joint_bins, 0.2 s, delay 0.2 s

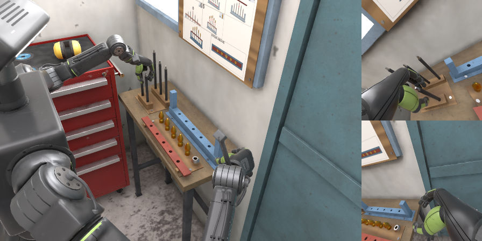R joints 40 53 -44 112 60 -43 70, 522 -129 185, 8 76 -64, 99 -10 1, 46, tips 15 16 124, 24 77 125, 6 77 125, -10 40 66, -21 39 59. L joints 23 59 -6 98 47 -74 22, 515 466 155, 6 2 -100, -98 -20 -6, 24, tips 15 -28 125, 24 -66 126, 6 -66 126, -10 -40 66, -21 -39 59. Torso joints 430. Base. Camera 78 -614 818, 39 69 -61, 87 -49 1

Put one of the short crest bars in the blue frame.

128 128 128 128 128 128 128 122 128 128 128 128 128 128 128 128 128 128 128 128 128 128 128 128 128 128 128 128 128 128 33 128 123 128 128 134 128 128 133 128 128 128 128 128 128 128 128 128 128 128
